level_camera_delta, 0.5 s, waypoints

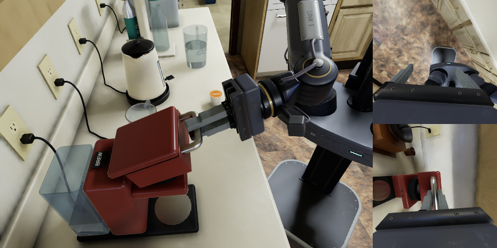R -7 310 306, -94 23 -24, -24 -97 -1, 14. L 517 249 298, 0 100 0, -74 0 67, 110. Camera 612, -5 70 72, 100 7 0

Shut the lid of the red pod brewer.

R507554499500499498494 L500500500
